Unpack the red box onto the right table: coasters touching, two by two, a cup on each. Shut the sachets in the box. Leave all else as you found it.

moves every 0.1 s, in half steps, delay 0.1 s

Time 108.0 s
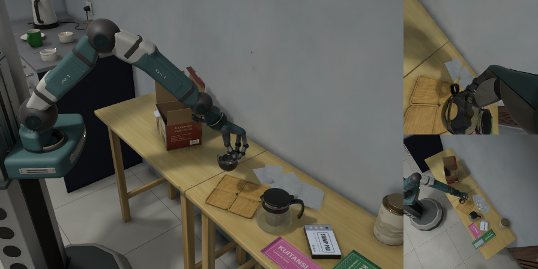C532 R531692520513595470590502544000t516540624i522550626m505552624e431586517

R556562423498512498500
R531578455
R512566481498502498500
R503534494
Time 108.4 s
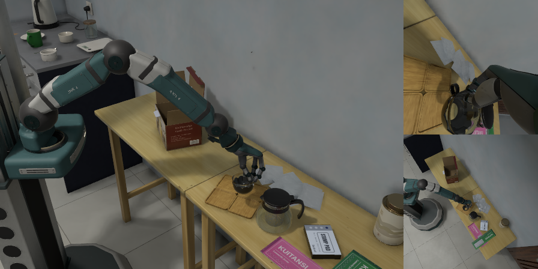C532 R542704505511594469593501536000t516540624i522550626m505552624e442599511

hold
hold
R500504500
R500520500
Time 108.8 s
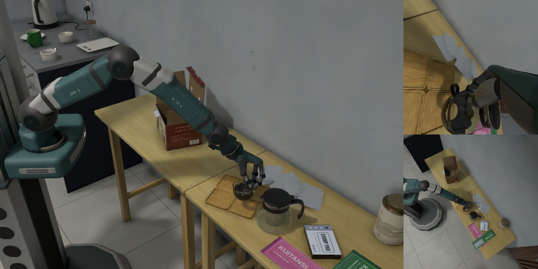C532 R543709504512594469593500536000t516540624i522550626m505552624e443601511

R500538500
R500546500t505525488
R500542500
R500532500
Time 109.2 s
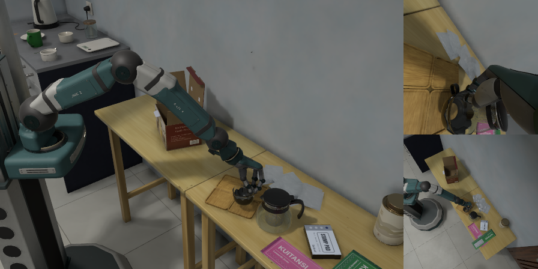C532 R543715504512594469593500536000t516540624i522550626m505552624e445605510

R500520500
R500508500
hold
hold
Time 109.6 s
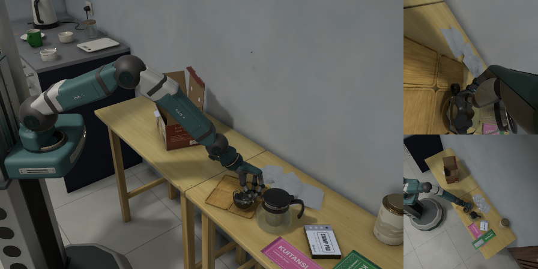C532 R543720504512594469593500536000t516541624i522551626m505552625e447608510

Rt503513495i498490496m500497498
Rt500499500i500499500m500499500
R500502500t500498500i500502500m500502500
Rt500496500i500504500m500504500
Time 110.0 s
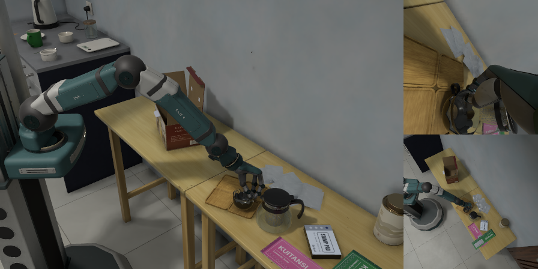C532 R543720504512594469593500536000t516540624i522552626m505553625e447608510

Rt500490500i500513500m500510500
Rt500487500i500519498m500511500
Rt500490500i499511498
Rt500497500i499506499
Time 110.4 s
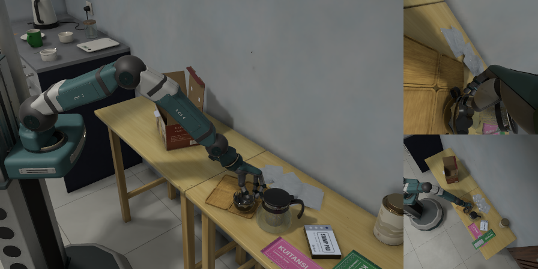C532 R543720504512594469593500536016t515530624i522561626m505562625e447609510

hold
Rt500502500i500500501
R498478502m499500500
R498440504i500499500
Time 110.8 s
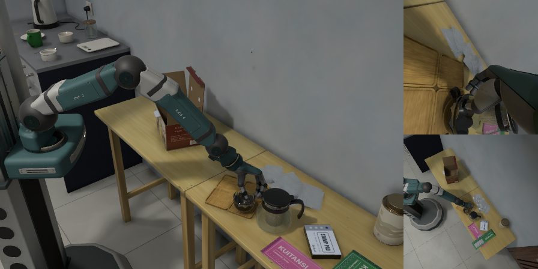C532 R543720504512594469593500536024t515527624i521567626m505566625e447609510

R484418522502498502500
R459422552504496504500
R440436578505494507500
R428444593507492509500
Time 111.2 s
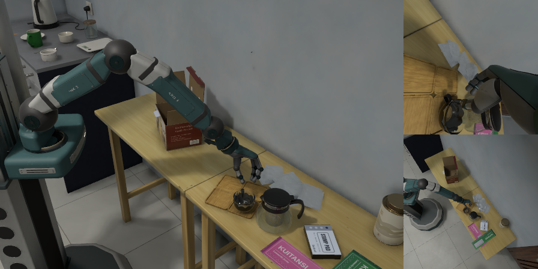C532 R537705512511595470593501538023t515528624i521566625m504566625e441597513

R424452599507492509500
R421454601507490509500
R419454600507490511500
R418454600507490511500
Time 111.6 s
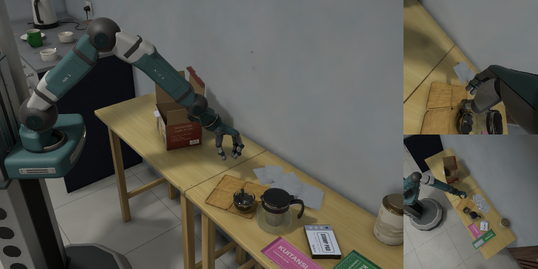C532 R521694532508597475590504544023t515528624i521566625m504566625e429584520

R416454598505488511500
R412452596505488511500
R410452595505488513500
R408452595505488513500
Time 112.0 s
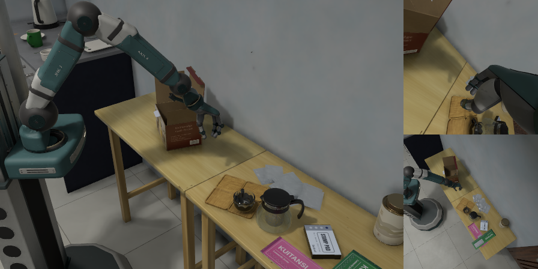C532 R503685551503598479585508551023t515528624i521566625m504566625e416574526

R410454597503486512500
R413460604503484510500
R422470611503482512500
R431478622501482512500
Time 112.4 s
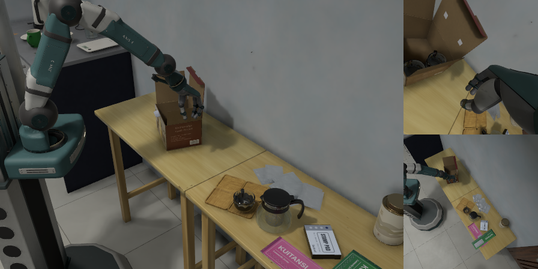C532 R485676571498598481579513560023t515528624i521566625m504566625e403568529

R441486629501482512500
R448494633501484512500
R455512626501486510500
R463538611499488508500
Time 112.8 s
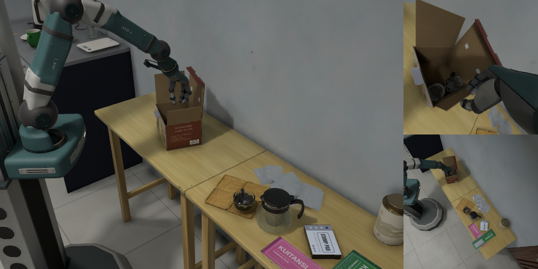C532 R474673596492598481569519570023t515528624i521566625m504566625e401569536

R474566582499490506500
R486590543
R492580515
R496542504
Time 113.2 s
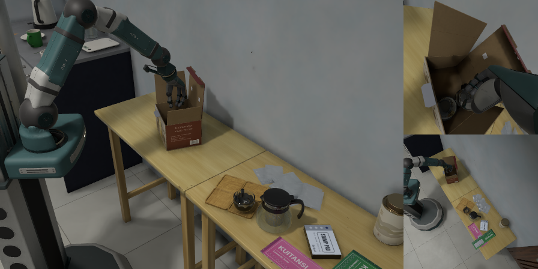C532 R469688609489597479564523573023t515528624i521566625m504566625e407575548

hold
R500500500
hold
R498512500498490496500
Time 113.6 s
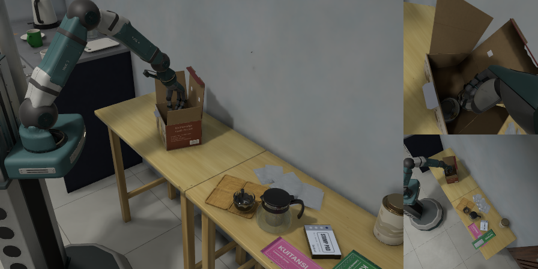C532 R469691609490597480564522573023t515528624i521566625m504566625e408577550

R494532499493472489500
R492550497490456483500
R492556499488452481500
R492558499489460485500
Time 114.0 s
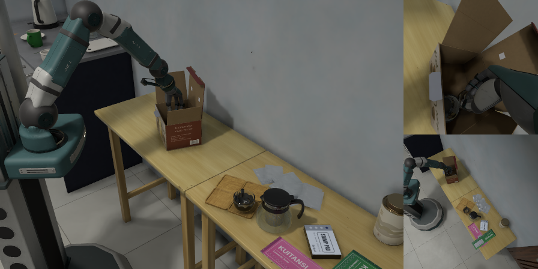C532 R469698609504597474549521585023t515528624i521566625m504566625e410579551

R494568499495476489500
R496570500498490496500
R498566500
R500556500
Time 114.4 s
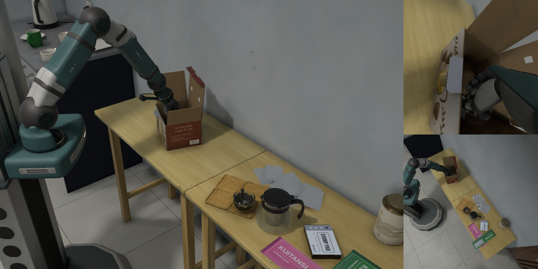C532 R468712608513595471536522590023t515528624i521566625m504566625e414585557

R500546500
R500530500
R498514500
hold
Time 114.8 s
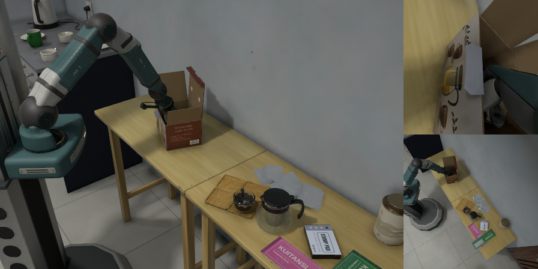C532 R468720608513595472537522590023t515528624i521566625m504566625e417591560

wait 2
Rt500504500i500495500m500496500
hold
Ri500495500m500496500
Rt500503500i500495500m500496500
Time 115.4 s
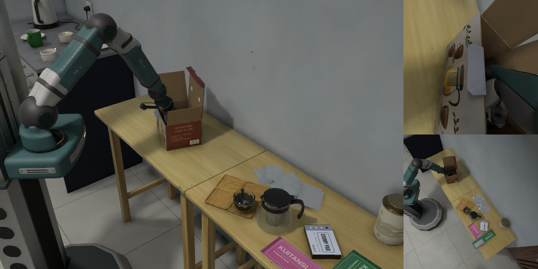C532 R468720608513595472537522590017t515530624i521562625m504563625e418591561

Rt500503500i500495500m500496500
Ri500495500m500496500
Rt500503500i500495500m500496500
Rt500503500i500495500m500495500
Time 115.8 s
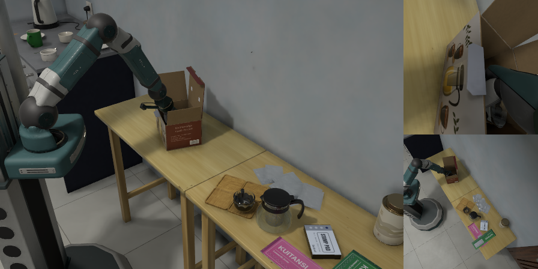C532 R468720608513595472537522590008t515534624i521557626m504558625e418591561

Rt500503500i500499499m500495500
R500500498500498500500t500503500i500501499m501500500
Rt499504501
R500500498500500500500
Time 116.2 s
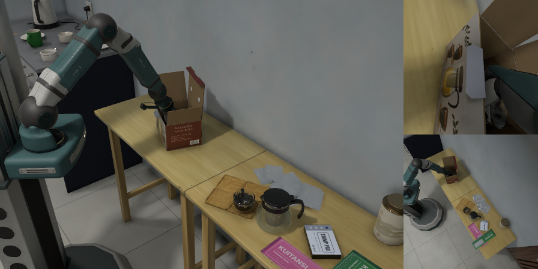C532 R468720608514595472536522591002t516537624i521554625m504555626e418591561

Rt500505500m500501500
Rt501505498i499498499m500498499
Rt502514494i499492497m500494498
Rt502520491i499487495m500491496
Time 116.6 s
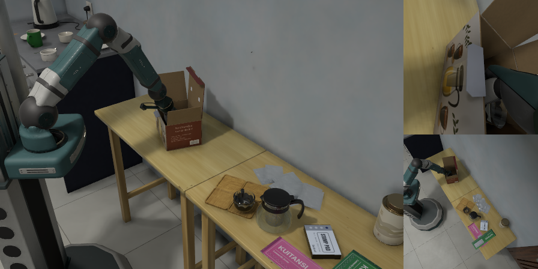C532 R468720608514595472536522591000t515540625i521555625m505556625e418591560

Rt502520491i499487495
R500498500t503520491m500492496
Ri499487494
Rt503521490
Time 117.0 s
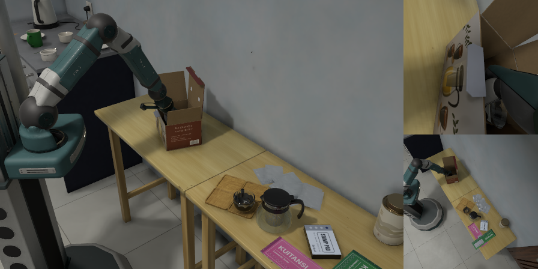C532 R468720608514595472536522591000t515542624i521553624m504555625e418591560

Rm501492496
R500488500t503522490i499487494
R500466500i499486494m501491496
R500438500500500498500
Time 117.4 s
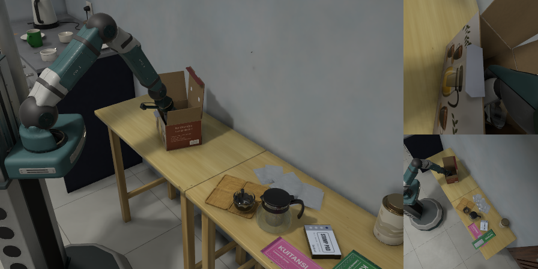C532 R468720608514595472536522591000t515542624i521553624m504554625e417591560

R502414500502500496500
R502398502504500496500
R502392504505500494500
R504388504505500494500
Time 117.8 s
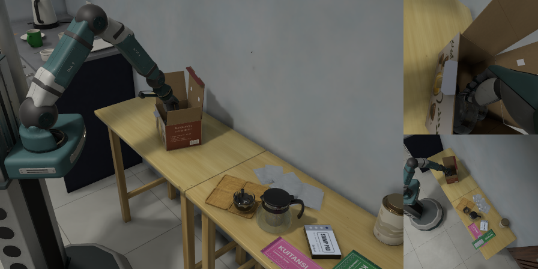C532 R468704609516595473536519591000t515542624i523552624m505554625e411581554

R504388504505500494500
R506388497505502494500
R510392483505504494500
R521412454505510494500
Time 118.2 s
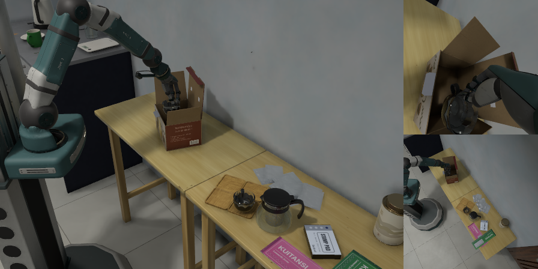C532 R469680610520595477537514592000t515542624i523552624m505554625e401572545

R531448415505518494500
R542478388502524496500
R549496376502526496500
R558508379500528498500
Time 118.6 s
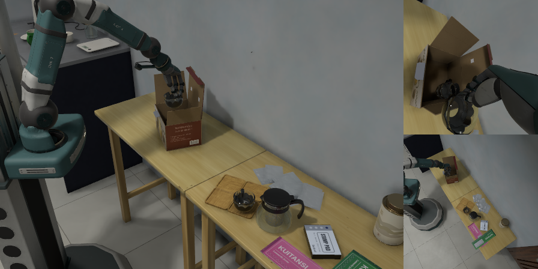C532 R475667595521595478548509587000t515542624i523552624m505554625e395566534

R570518384500530498500
R585528396500528496500
R600536408500526496500
R609542421500522496500
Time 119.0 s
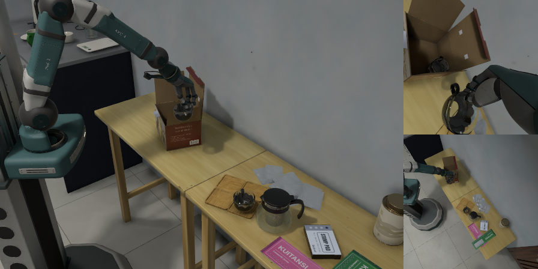C532 R488670572518595476565507576000t515542624i523552624m505554625e398566529

R612548429500520496500
R611548433500518496500
R612548431501518494500
R610548429501518494500
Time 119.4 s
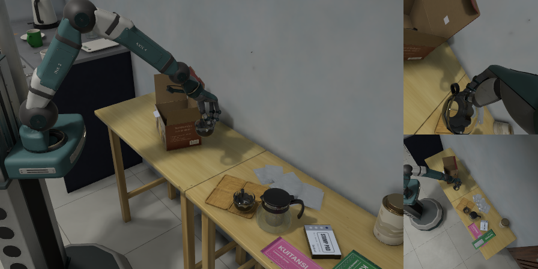C532 R510679558516595474576506565000t515542624i523552624m505554625e415574529

R608550426501516494500
R606548426500516496500
R604548426500516496500
R602550426501514494500
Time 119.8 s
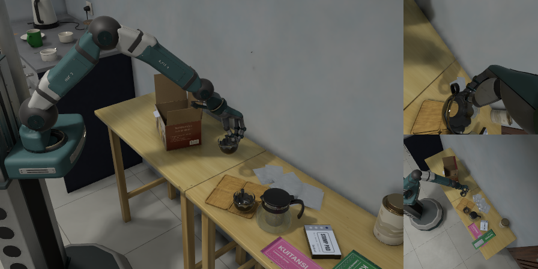C532 R532689543515595472583503555000t515542624i523552624m505554625e431586526

R598554427501512494500
R576562441500510496500
R544578464
R520570486
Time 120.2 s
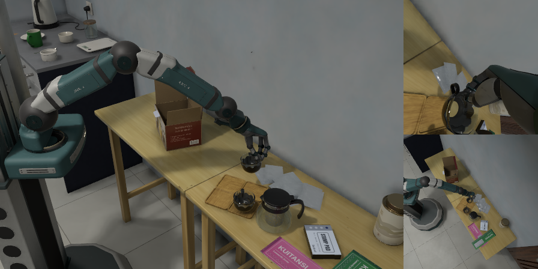C532 R551700529514595471588501547000t515542624i523552624m505554625e444603521

R506538497500500498500
hold
Rt503522490i497486493
R500500500
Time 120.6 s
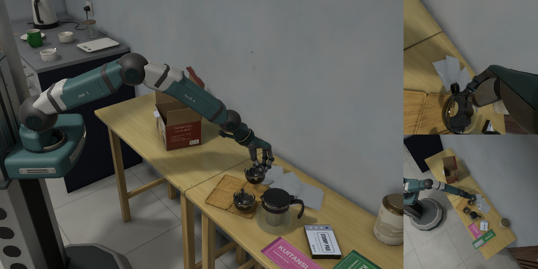C532 R554709527515595471589500546000t515542624i523552624m505554625e448610520

R500512500
R500530500
R500542500
R500546500
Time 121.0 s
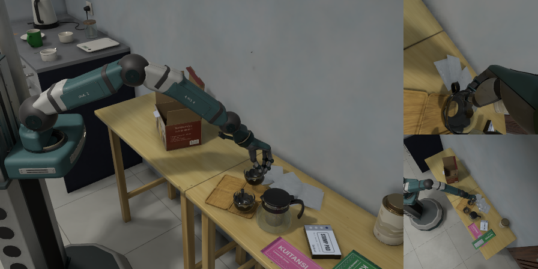C532 R554711527515595471589500546000t515542624i521553624m505553625e448612520

R500536500
R498526500
R500514500
hold
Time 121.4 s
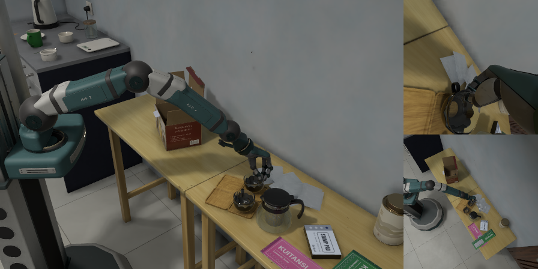C532 R554719527515595471589500546000t515542624i521553624m505553625e450617520

hold
hold
Rt501511496i500492497m500496498
Rt500499500i500499500m500499500
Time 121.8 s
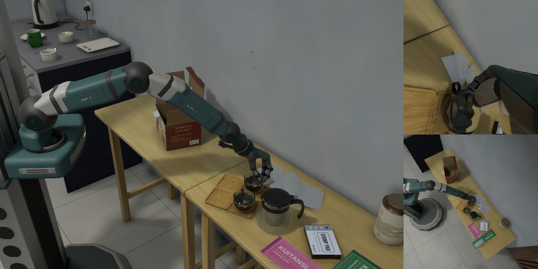C532 R554720527515595471589500547000t515542624i521553624m505553625e451617521

Rt500498500i500502500m500502500
Rt500496500i500504500m500504500
Rt500489500i500511500m500512500
Rt500488500i500512500
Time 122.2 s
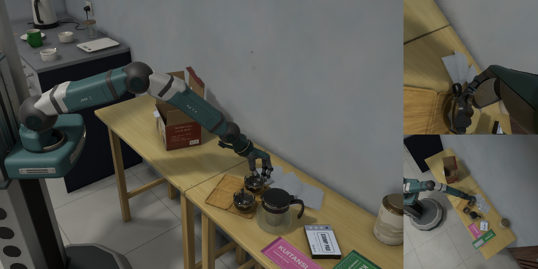C532 R554720527515595471589500547003t515538624i521556625m505557625e451617521

Rt500491500i500507500
Rm499502500
Ri500500501
hold
R498480500
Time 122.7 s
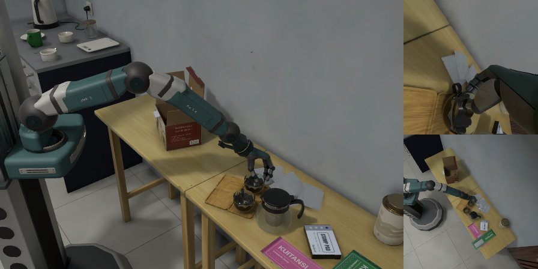C532 R554720527515595471589500547023t515528624i521566625m504566625e451617521

R498442502
R480418514
R450420537504498502500
R422434556506498505500
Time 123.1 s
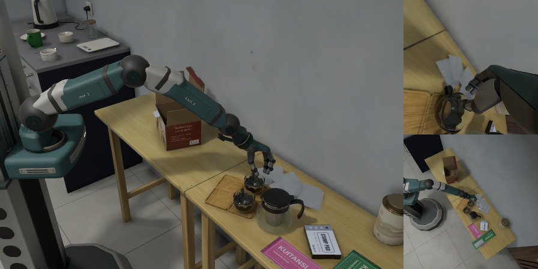C532 R552710529515595471588500547023t515528624i521566626m504566625e448610521

R409444567505496507500
R402450571507496507500
R398452572507494509500
R398452572507494509500
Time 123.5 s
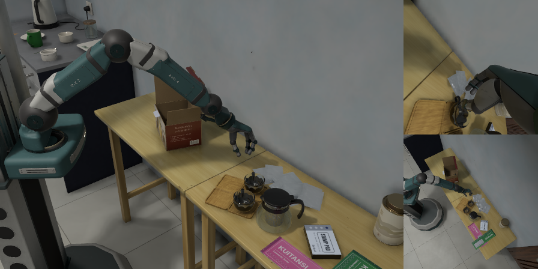C532 R534698541513596476587500549023t515528624i521566626m504566625e436592525

R398450570507494509500
R397450568507494509500
R393450566505494509500
R391450565505492509500
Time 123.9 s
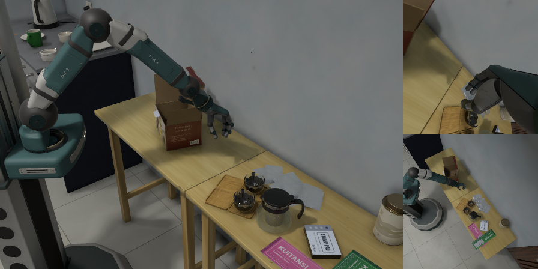C532 R513687555509598481585502553023t515528624i521566626m504566625e421578529

R393452566505492509500
R400456574505490511500
R411462589505488511500
R429472607505488513500
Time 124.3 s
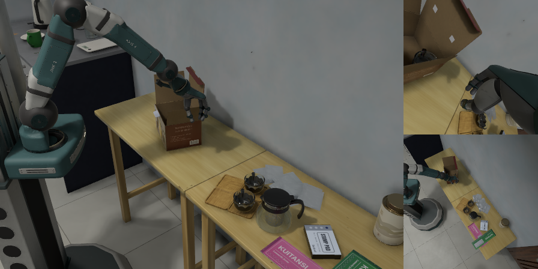C532 R491677569505599485581504558023t515528624i521566626m504566625e404568529

R451484624505488513500
R469508624505490511500
R481538611503492508500
R486566577503494506500
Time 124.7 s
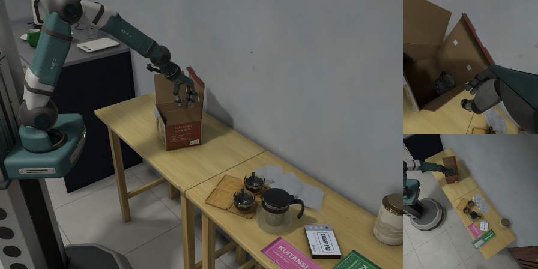C532 R480674591499599488576508565023t515528624i521566626m504566625e402569536

R494588540
R497578514
R498542504
hold
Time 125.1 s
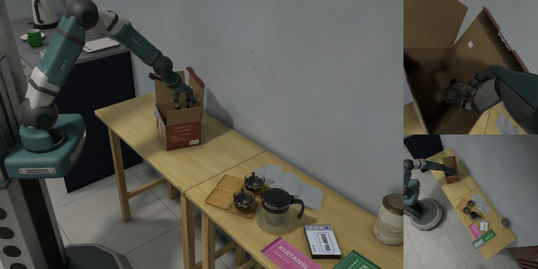C532 R479689601496599489574510567023t515528624i521566626m504566625e410576545

R498500500500500500500
hold
R500516500
R498540500
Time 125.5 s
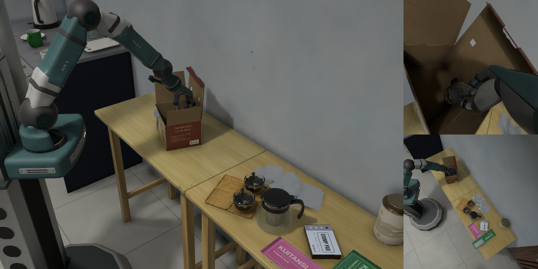C532 R479691601496599489574510567023t515528624i521566626m504566625e410576545

R498560500
R498566500
R498560500
R498550498
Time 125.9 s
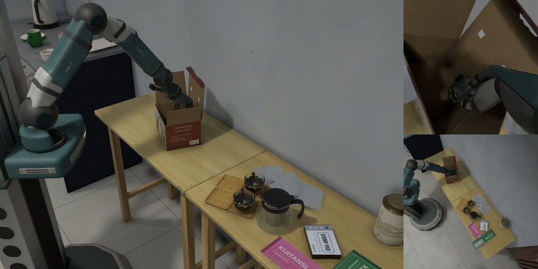C532 R478701601496599489574510567023t515528624i521566626m504566625e415581549

R500540500
R500534500
R500524500
hold
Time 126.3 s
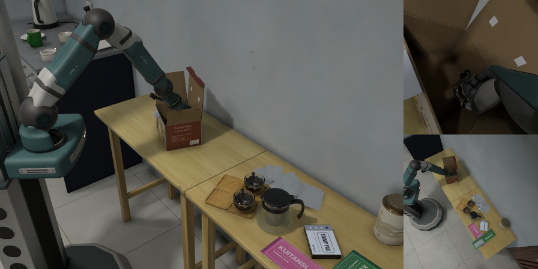C532 R478711601496599489574510567023t515528624i521566626m504566625e419586552

hold
hold
Rt500503501i500494500m500495500
hold
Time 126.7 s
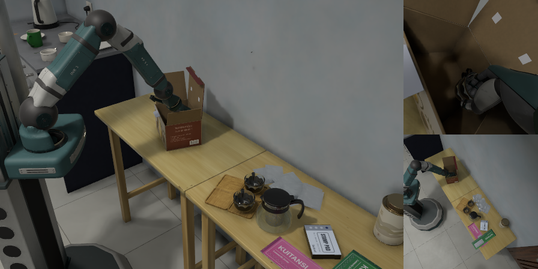C532 R478712601496599489574510567023t515528624i521565626m504566625e419587552

Rt500504501i500493500m500495500
Rt500505500i500493500m500494500
Rt500506500i500493500m500495500
Rt500506500i500493500m500494500
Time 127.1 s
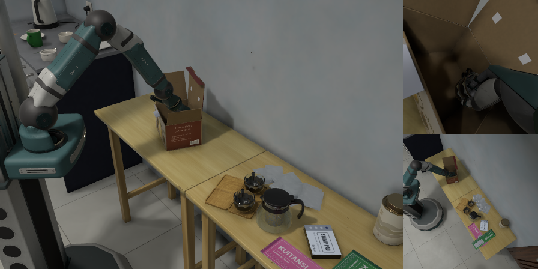C532 R478712601496599489574510567010t515533625i521557626m504559626e419586552

Rt500506500i500499499m500494500
Rt500501500m500494500
Rt501510496i499491496m501498498
Rt502520492i499484494m501496496
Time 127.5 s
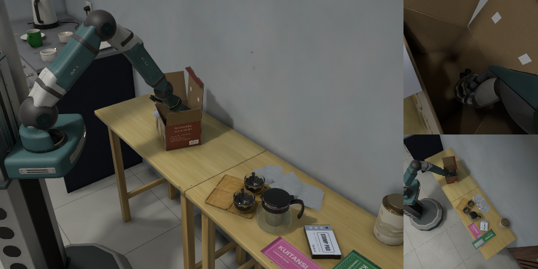C532 R478712601496599489574510567003t515536625i521554625m504553626e419586552

Rt502521492
Rt502518493i498487495m500495497
Ri497489496
hold
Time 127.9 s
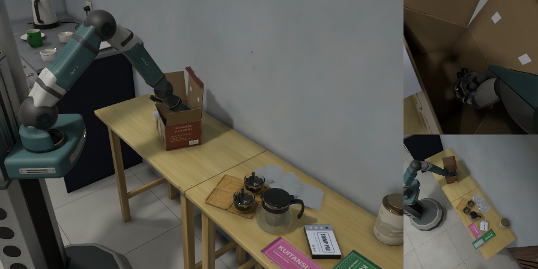C532 R478712601496599489574510567000t515538624i521551625m504554625e419586552

Ri499488495
R500502500
hold
R496500504500498500500t503519493
